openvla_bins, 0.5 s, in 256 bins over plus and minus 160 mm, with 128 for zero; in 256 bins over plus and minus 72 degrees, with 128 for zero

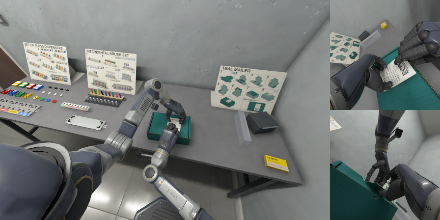R 41 97 653, 45 -28 85, 11 -93 -36, 13, tips 17 26 124, 15 64 125, 7 43 73, -10 41 64, -22 39 58. L 55 61 709, 0 73 69, -99 -12 12, 44, tips 16 -18 125, 22 -77 126, 5 -77 125, -13 -77 122, -28 -79 109. Base. Camera 662, 0 -67 -74

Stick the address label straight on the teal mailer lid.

146 138 110 117 113 128 20 126 130 128 128 128 128 128 128 128 128 128 129 129 128 129 127 128 128 128 128 128 124 127 128 128 128 128 128 127 129 128 128 128 128 128 128 128 128 128 128
